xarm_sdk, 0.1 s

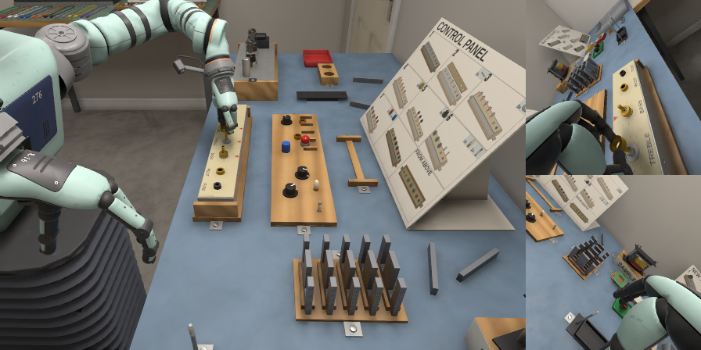R 397 -330 196, -1 0 -100, 100 0 -1, 81, tips 13 -10 103, 18 89 104, 3 90 105. L 470 129 66, 0 0 -100, -44 90 0, 6, tips 15 -25 90, 15 -51 92, 5 -37 53. Base. Camera 563 -573 457, -2 81 -59, 100 1 -1
right.set_servo_cartesian([397.3, -330.3, 195.8, -179.7, -0.1, 89.9])
right.set_gripper_position(850)
right.move_thumb(12.6, -10.3, 103.3)
right.move_index(17.8, 89.0, 104.3)
right.move_middle(3.4, 89.6, 105.3)
left.set_servo_cartesian([470.2, 128.8, 65.7, 179.9, -0.2, -153.8])
left.set_gripper_position(65)
left.move_thumb(14.7, -25.3, 90.3)
left.move_index(15.0, -50.6, 91.6)
left.move_middle(5.2, -37.4, 53.4)
base.move(0.0, 0.0, 0.0)

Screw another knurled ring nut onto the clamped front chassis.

right.set_servo_cartesian([397.0, -330.1, 196.0, -179.7, -0.1, 89.9])
left.set_servo_cartesian([470.6, 128.7, 65.0, 179.8, -0.2, -153.8])
left.set_gripper_position(27)
left.move_thumb(14.7, -27.8, 89.2)
left.move_index(15.0, -47.5, 90.4)
left.move_middle(5.2, -37.4, 55.9)
base.move(-0.3, -0.1, 0.0)
